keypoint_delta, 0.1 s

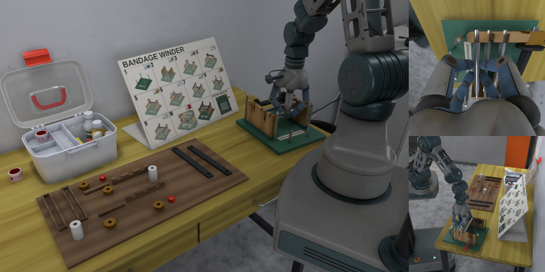R 279 527 1022, 0 100 0, 27 0 96, 21, tips 0 -20 156, 19 0 157, 0 20 156, -19 0 156. Base. Camera 624, 0 52 85, 100 0 0

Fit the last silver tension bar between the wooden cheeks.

R500500500498500493502500507t500496501i504500500m500504500r496500500 B500500500
